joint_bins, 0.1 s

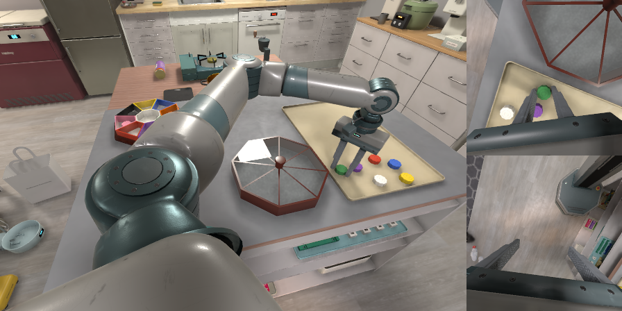R joints -12 124 28 118 -55 85 -141, 437 -395 294, 0 0 -100, 0 100 0, 128. L joints 84 50 -87 97 86 -88 63, 625 326 19, 0 0 -100, -29 96 0, 39. Torso joints 647. Base. Head 62 44. Camera 93 72 538, 33 63 -70, 88 -47 0

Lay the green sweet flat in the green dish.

128 128 128 128 128 128 128 255 128 129 128 130 127 129 130 71 128 128 128 128 128 128
